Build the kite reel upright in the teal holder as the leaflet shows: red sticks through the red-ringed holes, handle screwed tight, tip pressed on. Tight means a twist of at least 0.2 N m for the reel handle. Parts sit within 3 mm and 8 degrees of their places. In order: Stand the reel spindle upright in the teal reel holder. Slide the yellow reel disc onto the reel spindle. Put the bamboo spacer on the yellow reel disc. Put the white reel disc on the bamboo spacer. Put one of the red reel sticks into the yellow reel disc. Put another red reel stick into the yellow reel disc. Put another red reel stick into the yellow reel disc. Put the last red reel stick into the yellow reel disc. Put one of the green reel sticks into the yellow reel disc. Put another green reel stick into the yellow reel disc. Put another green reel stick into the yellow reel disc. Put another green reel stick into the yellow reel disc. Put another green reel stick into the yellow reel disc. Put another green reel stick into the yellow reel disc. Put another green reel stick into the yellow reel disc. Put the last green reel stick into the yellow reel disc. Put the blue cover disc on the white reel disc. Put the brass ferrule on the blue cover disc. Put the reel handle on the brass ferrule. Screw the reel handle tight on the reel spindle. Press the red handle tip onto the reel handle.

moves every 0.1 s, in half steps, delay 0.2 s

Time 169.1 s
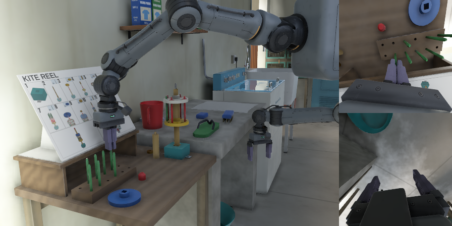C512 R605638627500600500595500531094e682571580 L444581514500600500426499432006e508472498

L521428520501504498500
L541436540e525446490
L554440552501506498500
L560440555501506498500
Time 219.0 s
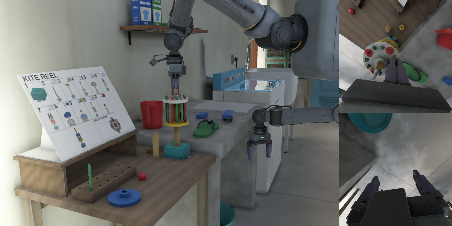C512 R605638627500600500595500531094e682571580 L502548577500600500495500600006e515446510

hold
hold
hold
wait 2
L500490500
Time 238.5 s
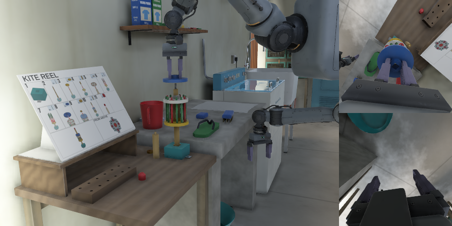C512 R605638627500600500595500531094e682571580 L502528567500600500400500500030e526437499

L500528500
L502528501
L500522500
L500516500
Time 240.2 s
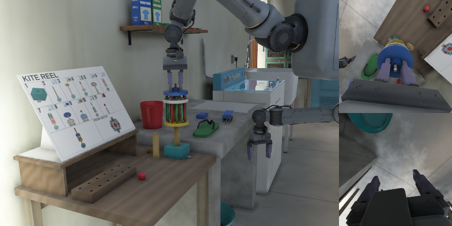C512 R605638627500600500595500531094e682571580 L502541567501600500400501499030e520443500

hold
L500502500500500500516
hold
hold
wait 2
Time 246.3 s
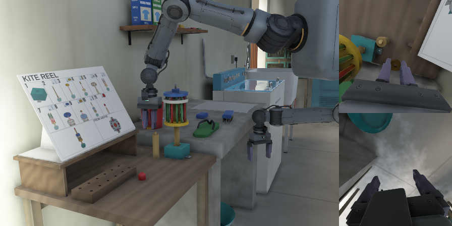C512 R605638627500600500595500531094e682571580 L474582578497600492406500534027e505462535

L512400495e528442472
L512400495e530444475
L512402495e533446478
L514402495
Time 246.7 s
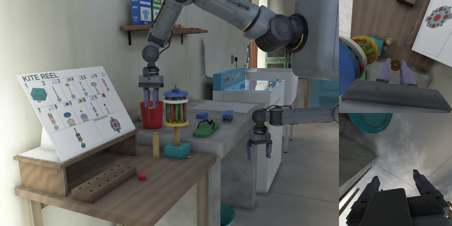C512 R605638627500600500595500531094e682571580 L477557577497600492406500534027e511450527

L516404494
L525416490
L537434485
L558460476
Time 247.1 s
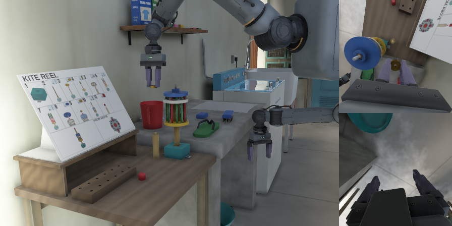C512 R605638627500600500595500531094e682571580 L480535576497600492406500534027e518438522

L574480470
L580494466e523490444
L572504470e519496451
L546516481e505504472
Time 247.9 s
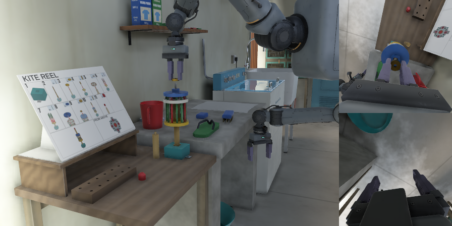C512 R605638627500600500595500531094e682571580 L502530567497600492406500534027e526433506

hold
L498502499502498501500
L498506499
L501512498
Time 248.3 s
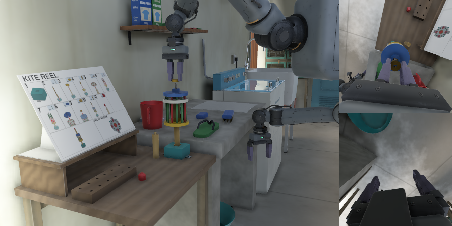C512 R605638627500600500595500531094e682571580 L502531567497600492406500534027e526434506

L501514498
L500510500
L500506500
L498504499
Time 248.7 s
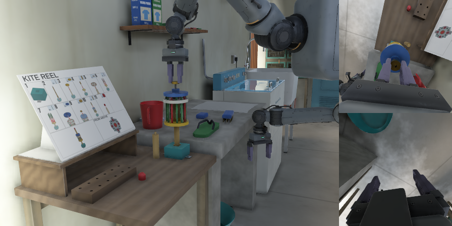C512 R605638627500600500595500531094e682571580 L502533566497600492406500533027e525435505

hold
L500500500
hold
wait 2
L500502500
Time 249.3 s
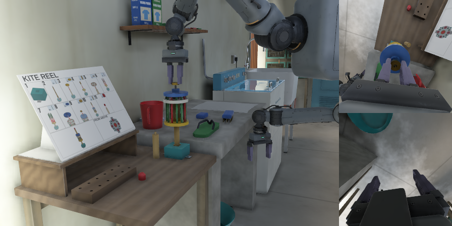C512 R605638627500600500595500531094e682571580 L502534566497600492406500533027e524436505

L500508500
L500514500
L500518500
L500516500
L500510500
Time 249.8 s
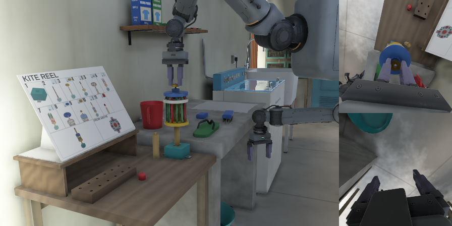C512 R605638627500600500595500531094e682571580 L502536566497600492406500533027e524436506

hold
hold
L499500502500500500517
hold
hold
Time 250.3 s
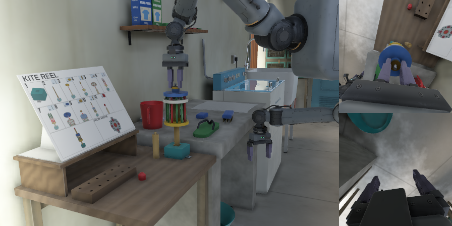C512 R605638627500600500595500531094e682571580 L502538566497600492406500533027e522437506

hold
hold
hold
L500496500
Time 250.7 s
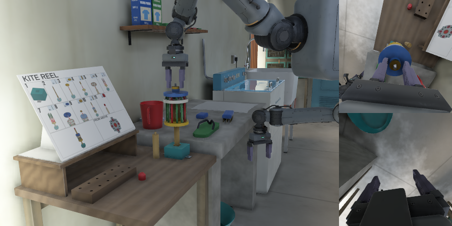C512 R605638627500600500595500531094e682571580 L502538566497600492406500533044e522437506

L500474500
L498454499500498500500
L491462502497486497500
L484482504495474495500
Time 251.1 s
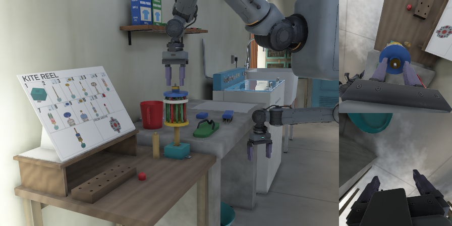C512 R605638627500600500595500531094e682571580 L502534567497600492406500533044e523436506

L482496506493468494500
L480502507491466494500
L480504507491466495500
L480504507491466495500
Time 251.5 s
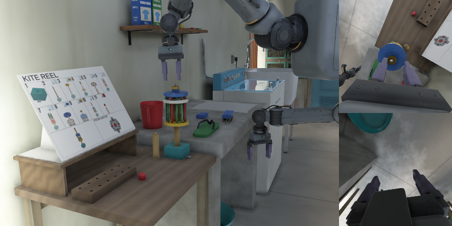C512 R605638627500600500595500531094e682571580 L498531567503599488401504514044e524435509

L480504505491466494500
L480504507491466494500e490504537
L480504507493466494500e497496541
L480504507493466494500e501494542
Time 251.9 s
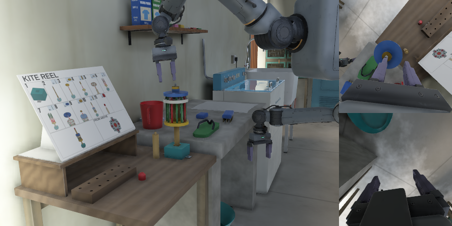C512 R605638627500600500595500531094e682571580 L494532569511598483401509487044e520437517

L478504506491464494500e497502541
L480504507491464495500
L479502509493466496500
L479504509493466494500
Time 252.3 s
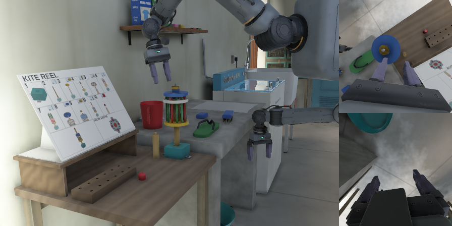C512 R605638627500600500595500531094e682571580 L489533570521596481409512460044e520436526

L480506507491466494500e493512540
L481506507491466494500e497508541
L484512506491466494500e494514531
L485522500491464494500
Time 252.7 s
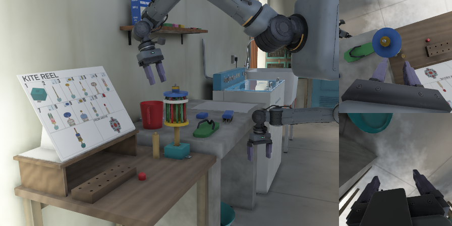C512 R605638627500600500595500531094e682571580 L485533572530594482423512437044e517440534

L489536495493466494500
L494546492493466494500e477536494
L499556487491466495500e478536488
L502564484491466495500e475544479
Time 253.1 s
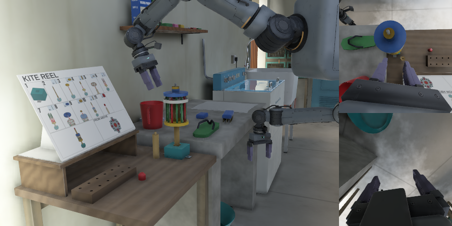C512 R605638627500600500595500531094e682571580 L482539572539591486443512419044e514445539

L505570483493466494500e470552471
L503572482493466494500
L503574482493464494500
L503574482491464494500
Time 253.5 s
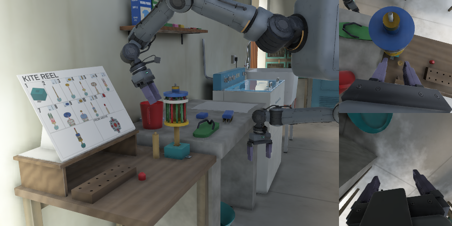C512 R605638627500600500595500531094e682571580 L482554569546588491467508406044e509455535

L503572482491466495500
L502566484493468496500
L503552488495476497500
L502534492497484497500
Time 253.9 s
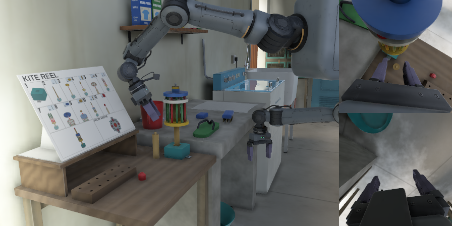C512 R605638627500600500595500531094e682571580 L483570565551586498493502400044e504468529

L499516498
L498504499
hold
hold
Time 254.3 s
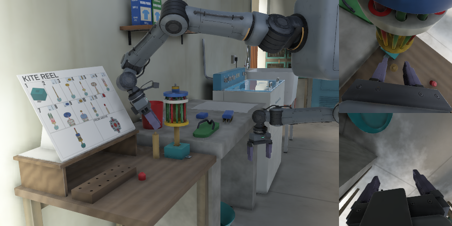C512 R605638627500600500595500531094e682571580 L483576563553585502504500400044e502474527

L500506500
L500514500
L500526500
L500534500
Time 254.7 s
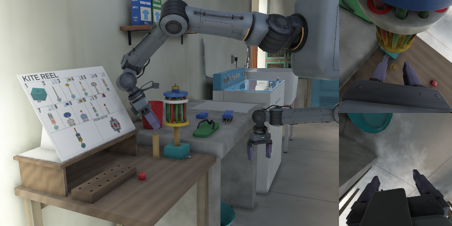C512 R605638627500600500595500531094e682571580 L483577563553585502503500400044e502474527

L502538501
L502540501
L500536500
L498530499
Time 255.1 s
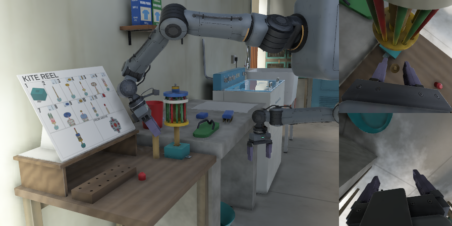C512 R605638627500600500595500531094e682571580 L484585563553585502503500400044e502478529

L498516501
hold
L500500500
L501500498500498500460
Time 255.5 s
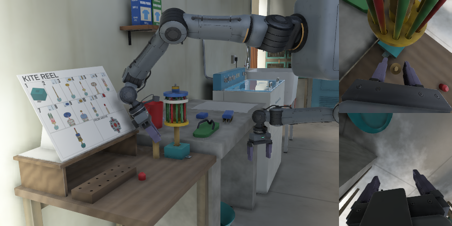C512 R605638627500600500595500531094e682571580 L483590563553585502503500400044e501481531

L500500500500498500460
L500500500500500500460
hold
L500500500500500500462
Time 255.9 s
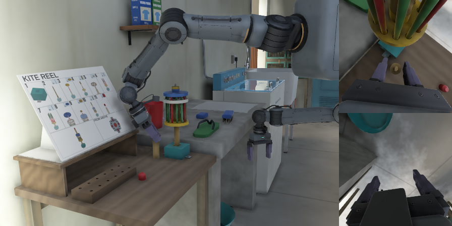C512 R605638627500600500595500531094e682571580 L483590563553585502504500400044e501481530

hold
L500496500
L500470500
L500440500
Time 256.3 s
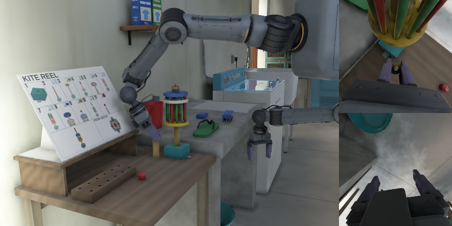C512 R605638627500600500595500531094e682571580 L483590563553585502504500400024e501481530

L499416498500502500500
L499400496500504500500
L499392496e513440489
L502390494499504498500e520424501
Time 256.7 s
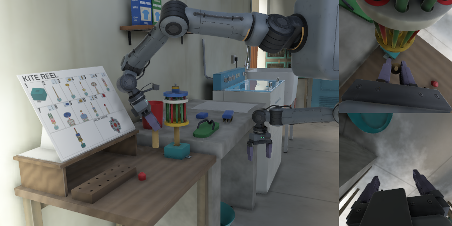C512 R605638627500600500595500531094e682571580 L483576563552585502503500400026e502476526

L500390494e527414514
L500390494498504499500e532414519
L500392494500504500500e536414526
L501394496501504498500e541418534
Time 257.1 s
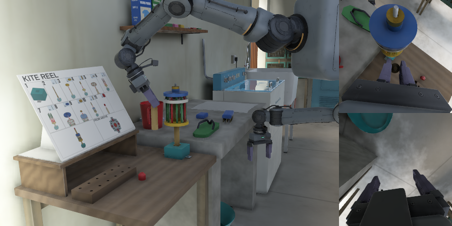C512 R605638627500600500595500531094e682571580 L483551562552585501501500400024e506460524

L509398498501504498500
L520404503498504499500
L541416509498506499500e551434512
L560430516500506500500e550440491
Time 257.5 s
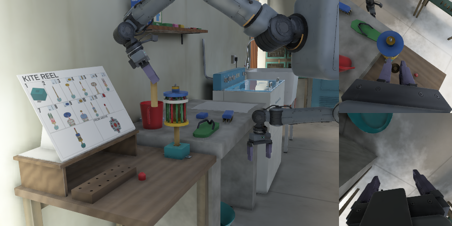C512 R605638627500600500595500531094e682571580 L484528561553585500498501400024e515442530

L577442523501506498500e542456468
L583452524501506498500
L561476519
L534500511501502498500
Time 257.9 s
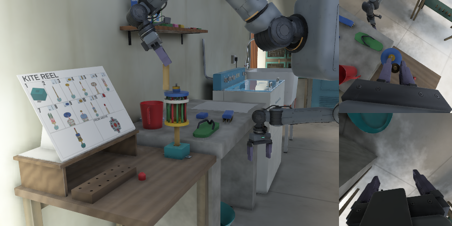C512 R605638627500600500595500531094e682571580 L498513565552585497494500400024e525430527

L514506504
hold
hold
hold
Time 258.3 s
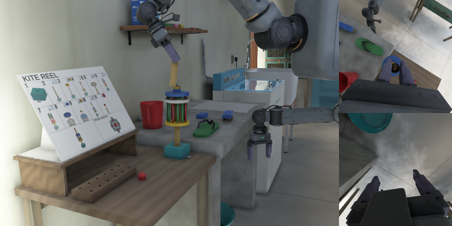C512 R605638627500600500595500531094e682571580 L505512567553585496492500400024e526429521

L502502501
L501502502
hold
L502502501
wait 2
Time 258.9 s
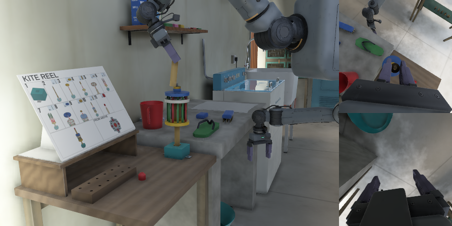C512 R605638627500600500595500531094e682571580 L505512567553585496492500400024e526429521

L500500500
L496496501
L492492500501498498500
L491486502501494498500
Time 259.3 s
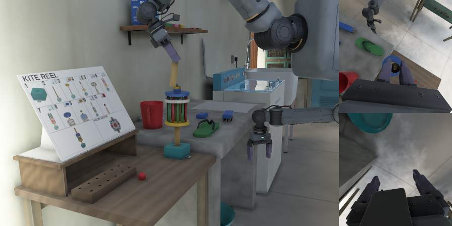C512 R605638627500600500595500531094e682571580 L505512567553585496492500400024e526429521

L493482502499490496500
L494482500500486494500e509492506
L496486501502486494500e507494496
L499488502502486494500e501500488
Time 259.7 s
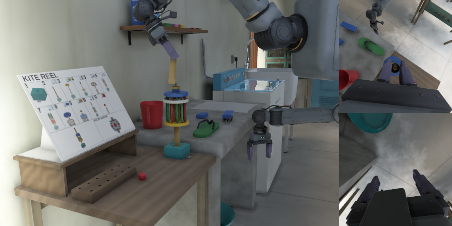C512 R605638627500600500595500531094e682571580 L503509567555583499498500400024e527428524

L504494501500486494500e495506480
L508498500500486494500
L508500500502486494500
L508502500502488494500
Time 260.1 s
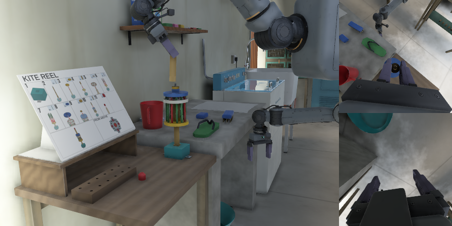C512 R605638627500600500595500531094e682571580 L503507568558581505508501400024e527428521

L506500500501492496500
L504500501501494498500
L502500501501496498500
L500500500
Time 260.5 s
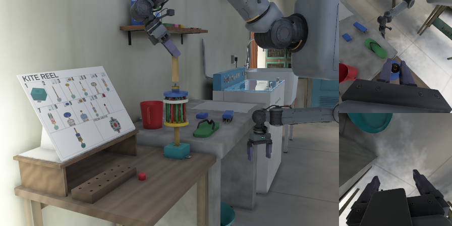C512 R605638627500600500595500531094e682571580 L505507568561579511517501401024e525432514

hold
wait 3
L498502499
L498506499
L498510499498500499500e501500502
